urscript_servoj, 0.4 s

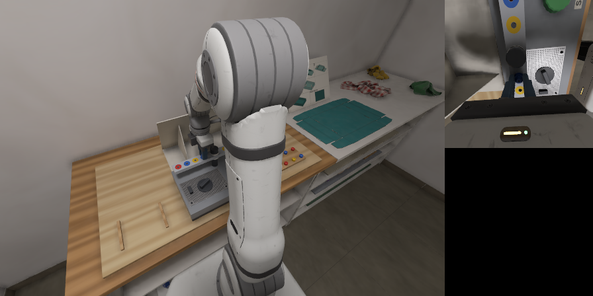R joints 8 9 120 -1 50 81, 468 -62 153, 1 -1 -100, -100 -1 -1, 16. Torso joints 504. Base. Camera -4 110 660, 64 -35 -69, -48 -88 0
servoj([0.1478, 0.1605, 2.1002, -0.0092, 0.8728, 1.4194])
rq_move(217)
set_torso([0.504])
set_base([0.000, 0.000, 0.0000])

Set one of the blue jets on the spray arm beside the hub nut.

servoj([0.1478, 0.1606, 2.0984, -0.0091, 0.8752, 1.4194])
rq_move(182)
